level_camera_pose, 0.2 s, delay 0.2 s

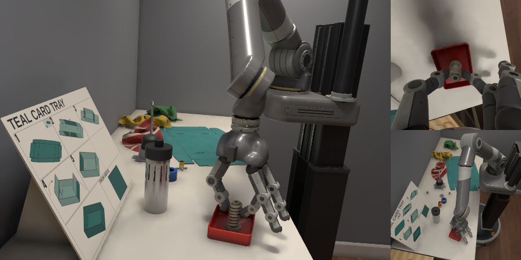R 119 344 719, 0 100 0, 87 0 -49, 26, tips 0 -27 176, 30 103 173, 0 23 178, -30 103 174. Camera 405, 2 24 97, 100 -8 0
R530586430500600500587500451026t500500500i500500500m500500500r500500500

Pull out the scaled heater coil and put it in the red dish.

R530583430500600500587500451041t500493500i500512492m500508500r500513492
